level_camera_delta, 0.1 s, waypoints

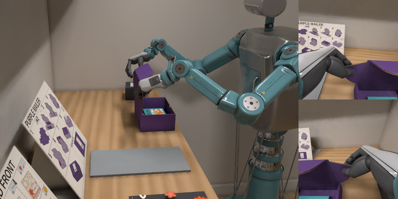R -70 438 1672, -10 71 -69, -99 2 17, 7, tips 15 36 124, 21 56 126, 4 58 125. L -23 437 1354, -30 71 63, 89 -2 45, 3, tips 15 -36 125, 21 -53 126, 4 -54 126. Base. Camera 627, 1 32 95, 100 -2 0

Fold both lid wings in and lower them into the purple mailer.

R500500501500500500494t500502500i500496500m500494500 L500500500500500500497t502483493i499514495m500507497 B500500500
